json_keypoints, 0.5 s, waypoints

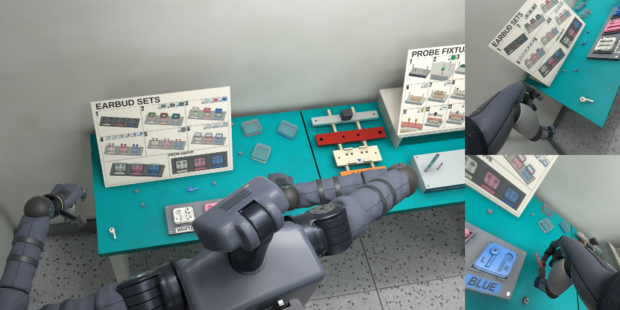R 354 -272 46, -1 -3 -100, 94 -34 0, 5, tips 17 31 106, 18 60 108, 7 43 70, -9 40 63, -21 40 57. L 482 310 128, 0 -1 -100, -74 67 -1, 40, tips 15 -9 124, 15 -85 125, 6 -43 74, -10 -40 66, -21 -39 60. Base. Camera -299 273 1659, 44 -26 -86, -39 -92 7
{"right": {"points": [355.4, -268.1, 165.5, 342.5, -267.3, 45.5, 366.2, -276.0, 45.5], "thumb": [17.2, 31.2, 106.0], "index": [18.1, 59.6, 107.9], "middle": [6.6, 43.4, 70.4], "ring": [-9.5, 40.4, 62.8], "little": [-21.1, 39.6, 56.6]}, "left": {"points": [481.8, 310.6, 248.3, 459.9, 330.2, 128.1, 504.4, 289.5, 128.6], "thumb": [15.1, -8.6, 124.1], "index": [14.6, -84.8, 125.2], "middle": [6.1, -43.1, 73.7], "ring": [-9.7, -40.3, 65.9], "little": [-21.0, -38.8, 59.8]}, "base": [0.0, 0.0, 0.000]}

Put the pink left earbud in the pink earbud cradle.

{"right": {"points": [362.3, -209.8, 168.6, 354.4, -221.9, 48.9, 377.1, -215.5, 49.1], "thumb": [17.2, 31.9, 105.5], "index": [18.3, 57.4, 107.1], "middle": [6.5, 43.3, 71.0], "ring": [-9.6, 40.5, 63.6], "little": [-20.5, 39.5, 57.1]}, "left": {"points": [481.9, 310.6, 247.7, 460.0, 330.2, 127.5, 504.6, 289.4, 127.9], "thumb": [15.1, -9.1, 124.2], "index": [14.6, -84.1, 125.3], "middle": [6.1, -43.4, 73.4], "ring": [-9.7, -40.4, 65.7], "little": [-21.2, -39.2, 59.4]}}
